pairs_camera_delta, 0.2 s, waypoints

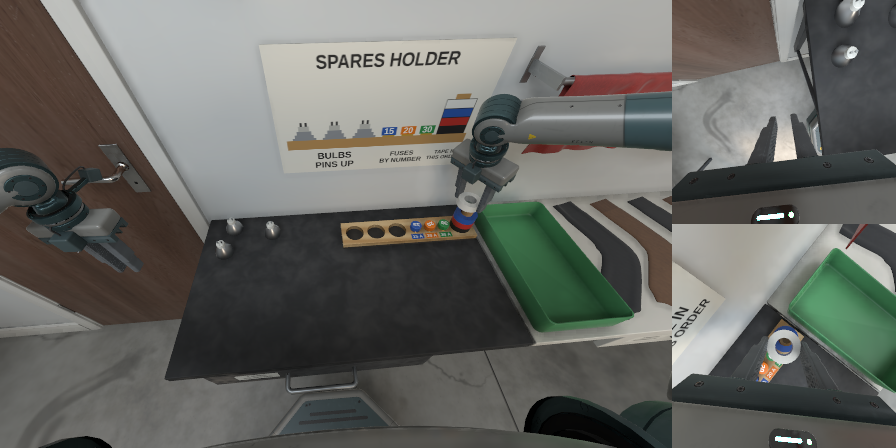R 359 -65 689, 25 48 84, 57 63 -53, 58. L -472 94 585, 1 63 77, 100 -3 1, 26. Base. Head -4 50. Camera 1423, 0 -64 -77

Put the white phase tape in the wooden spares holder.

R: position x=+14 y=+1 z=+4 rotation rx=+0.0 ry=+0.0 rz=-0.1 grip=-4 | L: position x=+0 y=+0 z=+1 rotation rx=-0.2 ry=+0.3 rz=+0.6 | base forward=+1 left=+0 turn_left=+0.0 | head pan=+0.2 tilt=-0.5
